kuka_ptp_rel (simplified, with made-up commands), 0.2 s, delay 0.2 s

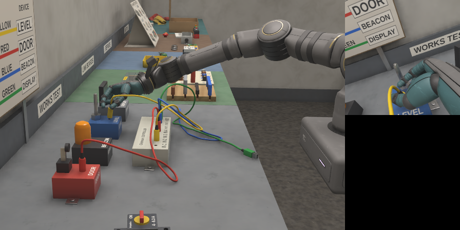R joints 55 81 53 53 22 34 -20, 681 -165 947, 35 82 -45, 91 -42 -6, 8, tips 13 25 104, 13 54 105, 5 36 62. Torso joints 588. Base. Camera 474 1023 1290, 3 -96 -29, -100 -3 1

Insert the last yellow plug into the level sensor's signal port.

PTP_REL {A1 0.92, A2 -0.24, A3 0.18, A4 1.08, A5 0.06, A6 -0.12, A7 -0.43}
